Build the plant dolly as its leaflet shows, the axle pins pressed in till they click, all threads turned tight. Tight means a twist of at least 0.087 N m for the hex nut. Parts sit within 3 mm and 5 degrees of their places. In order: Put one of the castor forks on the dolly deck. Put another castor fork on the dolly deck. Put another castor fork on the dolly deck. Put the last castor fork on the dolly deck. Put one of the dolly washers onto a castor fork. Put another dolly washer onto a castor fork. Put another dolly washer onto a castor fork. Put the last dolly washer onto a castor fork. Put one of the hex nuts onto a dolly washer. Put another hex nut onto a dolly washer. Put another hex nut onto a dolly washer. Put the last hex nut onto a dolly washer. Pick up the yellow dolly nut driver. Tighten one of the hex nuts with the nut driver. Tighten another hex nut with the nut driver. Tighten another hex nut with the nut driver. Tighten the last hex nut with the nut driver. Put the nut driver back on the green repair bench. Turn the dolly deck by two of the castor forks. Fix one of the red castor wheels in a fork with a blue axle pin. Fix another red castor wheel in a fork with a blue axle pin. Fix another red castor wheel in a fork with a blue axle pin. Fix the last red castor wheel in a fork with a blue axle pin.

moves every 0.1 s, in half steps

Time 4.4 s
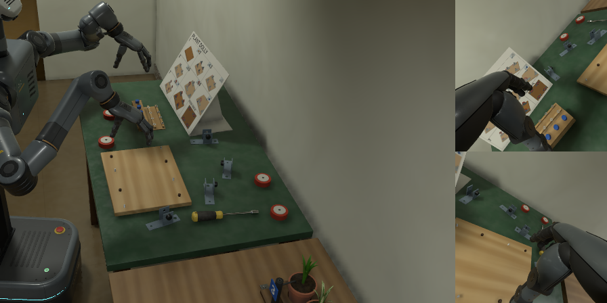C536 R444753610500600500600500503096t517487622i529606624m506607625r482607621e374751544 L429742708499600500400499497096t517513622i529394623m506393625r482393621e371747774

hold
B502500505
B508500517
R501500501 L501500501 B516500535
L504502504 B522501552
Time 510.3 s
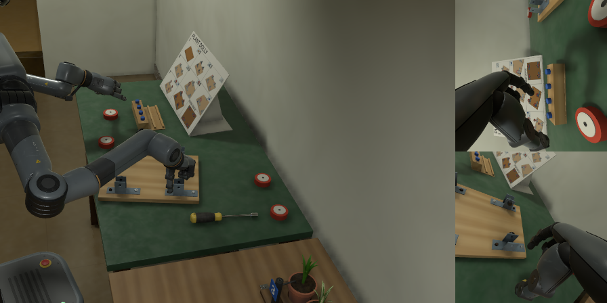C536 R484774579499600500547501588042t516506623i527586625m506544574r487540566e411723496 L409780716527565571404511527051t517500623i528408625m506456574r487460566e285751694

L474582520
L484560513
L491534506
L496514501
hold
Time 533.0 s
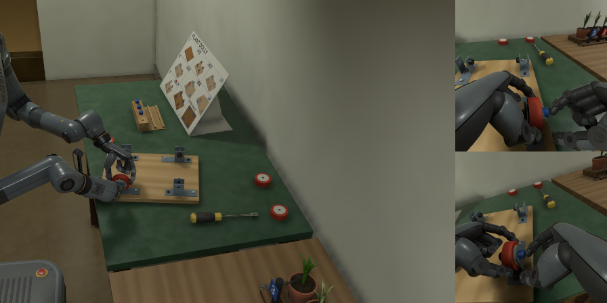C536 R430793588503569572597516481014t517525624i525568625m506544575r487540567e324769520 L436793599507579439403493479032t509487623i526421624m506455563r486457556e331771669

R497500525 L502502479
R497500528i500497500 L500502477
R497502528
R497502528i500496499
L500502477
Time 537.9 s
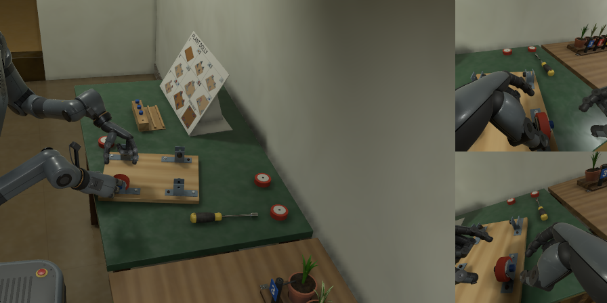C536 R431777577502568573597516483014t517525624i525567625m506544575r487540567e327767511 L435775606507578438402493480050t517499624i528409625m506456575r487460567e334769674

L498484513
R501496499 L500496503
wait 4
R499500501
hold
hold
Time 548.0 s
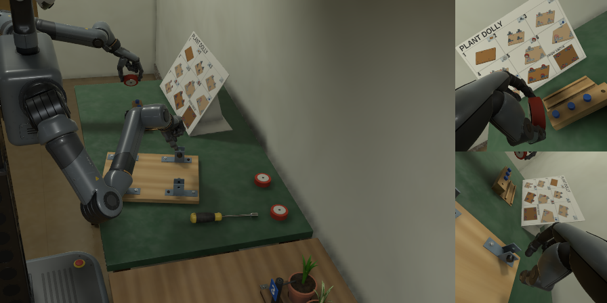C536 R477774638536593508503490599014t517525624i525568625m506544575r487540567e437756528 L420774745509598480406501466034t516489624i526422625m506455564r486458557e310714716

R441504600506476486500 L442500543473502493500
R443508599507476484500e504522569 L462500527482502496500
R446512599509474486500e500520568 L482500513490502499500
R446514599510474487500 L494500503494500500500
R446518599510474487500 L500498500499500501500
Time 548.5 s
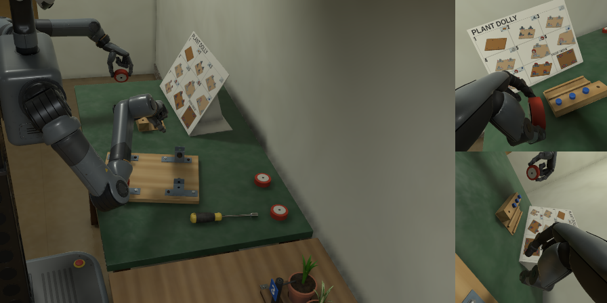C536 R461776666545586523478485596014t517525624i525568625m506544575r487540567e439761547 L411773752513593465406501467034t516489624i526422625m506455564r486458557e308719713

R447522597510476487500
R448522599510476487500
R447522600511474489500
R448522599510474490500
R450524597510474490500
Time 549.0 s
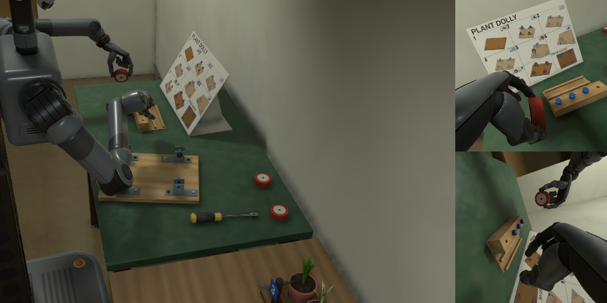C536 R447781694547578541454482587014t517525624i525568625m506544575r487540567e438761566 L411773752513593465406500467034t516489624i526422625m506455564r486458557e308718713

R451522593510476490500
R456520586510478490500
R467514566509484492500
R478510544506490494500
R490506521504494499500
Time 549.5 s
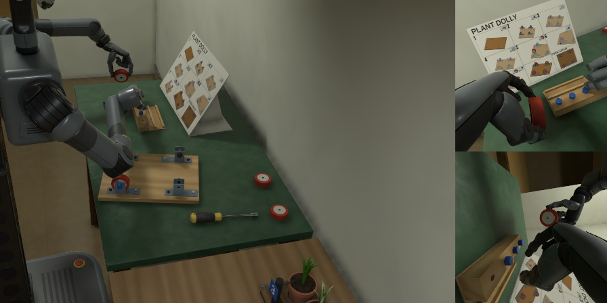C536 R436786714545571554438481576014t517525624i525568625m506544575r487540567e436758583 L411773752512593465406500467034t516489624i526422625m506455564r486458557e308718713

hold
R501500499
Lt509456487
hold
R500514500
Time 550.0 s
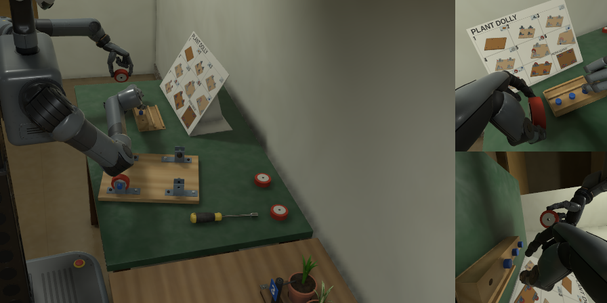C536 R436786715544570555438480575014t517525624i525568625m506544575r487540567e436758583 L411773752512593465406500467034t517489624i526422625m506455564r486458557e308718713

R500534500
R500542500
R500538500
R500524500
hold
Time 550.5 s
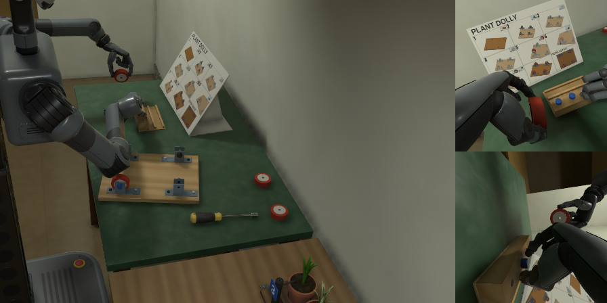C536 R436795716544570555438480576014t516525624i525568625m506544575r487540567e433759583 L411773752513593465406500467035t518489624i526422625m506455564r486458557e308718713

hold
Rt501503499
Rt501506499i500496500
Rt501505500
Rt500503500i500496500
Rt500503500i500496500
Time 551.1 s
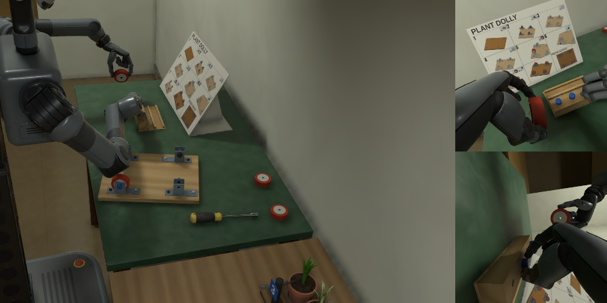C536 R436795715544570555438480576007t517530623i525564625m506544575r487540567e433759583 L411773752513593465406500467035t518489624i526422625m506455564r486458557e308718713

Rt500504500i500496500 Lt505456487
Ri500496500
Rt500501499i500498499
Rt501507497i499492497m500500498r500500498
Rt502514495i499487495m500500497r500500497
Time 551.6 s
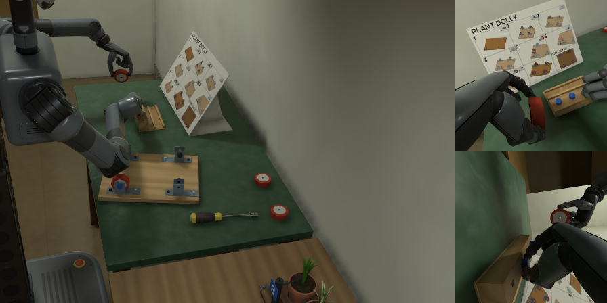C536 R436795716544570555438480576003t517533623i525561624m506544574r487540566e433759583 L411773752513593465406500467034t516489624i526422625m506455564r486458557e308718713

Rt502516495i499486495m500500497r500500497
Ri499486495m500500497r500500497
Rm500500497r500500497
Ri499485495m500500497r500500497
Rm500500497r500500497
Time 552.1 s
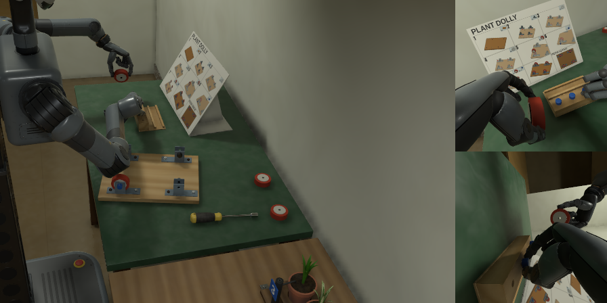C536 R436795716544570555438480576002t516534623i525561624m506544569r487540561e433759583 L411773752513593465406500467034t516489624i526422625m506455564r486458557e308718713

hold
Rm500500497r500501497
R501500499
Rm500500497 Lt509456487
Rm500501498r500501499
R500500497
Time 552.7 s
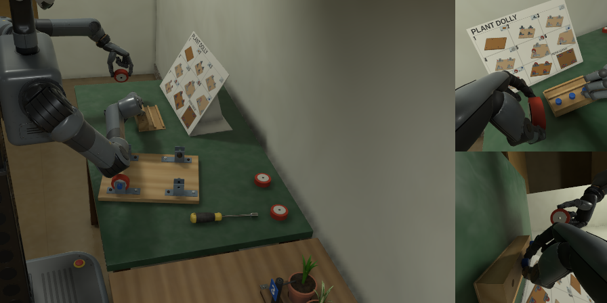C536 R436795716544570556438480575002t516534623i525560625m506544564r487541557e433759583 L411773752513593465406500467034t516489624i526422625m506455564r486458557e308718713

hold
R501500499
R501492499
R501476499
R500460500
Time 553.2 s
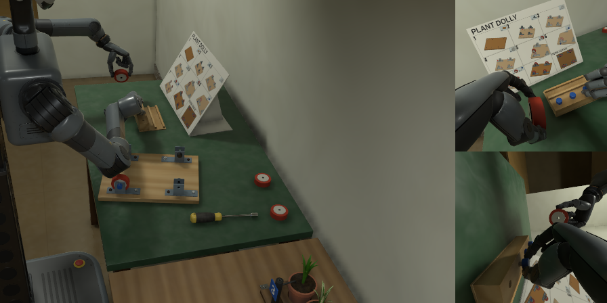C536 R436793715544570555438480576003t516534623i525560625m506545564r487542557e434759583 L411773752513593465406500467034t517489624i526422625m506455564r486458557e308718713

R500450500
R499450499
R500454500
R500466500t505514496i499485494r500501500
R500482500
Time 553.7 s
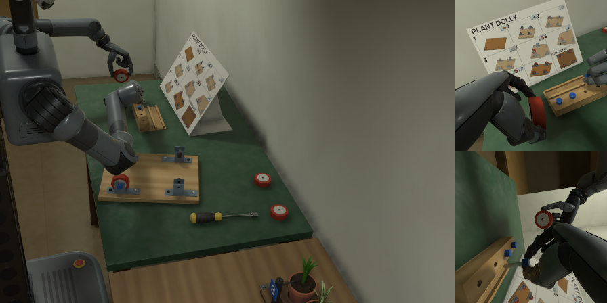C536 R436781715544570555438480576002t515534623i525560625m506545564r487542557e438756583 L411773752513593465406500467034t517489624i526422625m506455564r486458557e308718713

hold
hold
hold
hold
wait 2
R509500483497508506500 L513500485
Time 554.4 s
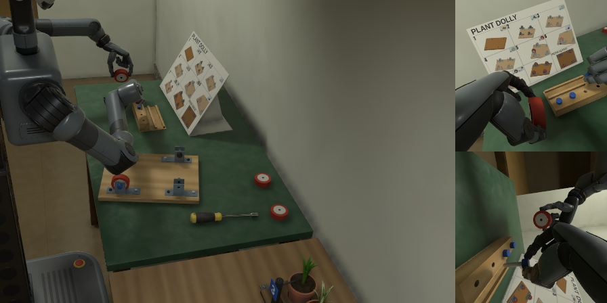C536 R436780715544571555438480576003t516533623i525560624m506545564r486543557e438756584 L411773752513593465406500467034t517489624i526422625m506455564r486458557e308718713

R521498462494518511500 L527500468497500500500
R537496438490530518500 L546498447
R550496420487540524500 L559498428496502499500e515486516
R557498410486546528500e506512443 L564500417496502499500e522482520
R561498406487548530500e526498441 L567500411494502500500e528484523
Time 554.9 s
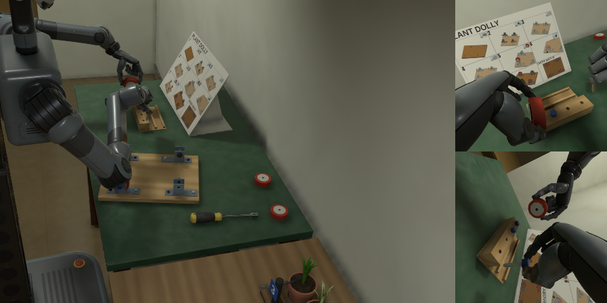C536 R448780695542585532471479593003t516533623i525560624m506545564r486543557e436761572 L425773734512591461405499468034t517489624i526422625m506455564r486458557e311716717

R563496404487550530500e513502442 L566500407493502499500e532488524
R563498401488550531500e492512446 L564500406493502499500
R562498400491550531500 L560498404494502497500
R563498399496550532500 L557498404494502497500
R564498397498550533500 L559498403493502499500
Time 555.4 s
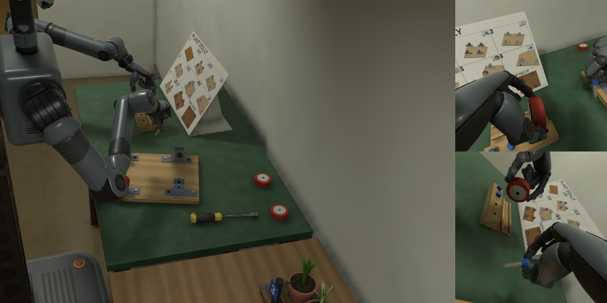C536 R464780667524596510521484596003t516533623i525560624m506545564r486543557e435764557 L442774708511589456405498470034t517489624i526422625m506455564r486458557e322715723

R564498397501548533500 L559500403
R563500396504548533500 L556500403496500499500
R562500394508550531500 L553500400493500499500
R562500394511550531500 L550500400493502499500t506456487
R560500393514548531500 L549498399493502499500
